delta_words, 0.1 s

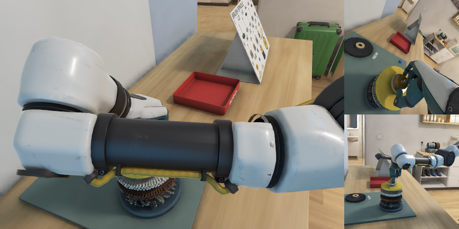R -79 302 299, 0 100 0, 52 0 85, 26, tips 16 19 106, 17 75 108, 6 43 75, -10 40 66, -21 39 60. Base. Camera 1250, -4 62 78, 100 6 0

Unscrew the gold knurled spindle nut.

R right 0 tipaway 0 close 7t501504500i500492500m500500500r500500499l500500500 B500500500
